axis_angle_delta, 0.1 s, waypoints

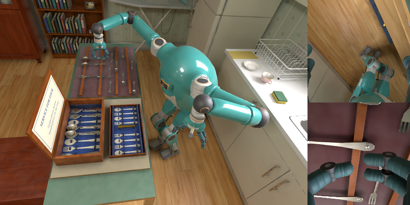R 444 -446 77, 0 1 -100, -98 19 0, 13, tips 0 -16 129, 12 14 131, -12 14 130. L 319 440 186, -1 0 -100, 57 -82 -1, 126, tips 0 75 145, 12 -74 147, -12 -74 147. Base. Camera 753 737 914, -40 -56 -73, -87 49 10

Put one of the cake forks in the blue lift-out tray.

right position: 0.0 0.0 0.0; rotation: -0.70 0.68 0.21 0.1; gripper: 1.2; thumb: 0.0 0.1 0.1; index: 0.0 0.1 -0.1; middle: 0.0 0.0 0.0
left position: 0.0 0.0 0.0; rotation: -0.08 -0.99 0.07 0.1
base: -0.8 -0.9 -2.9
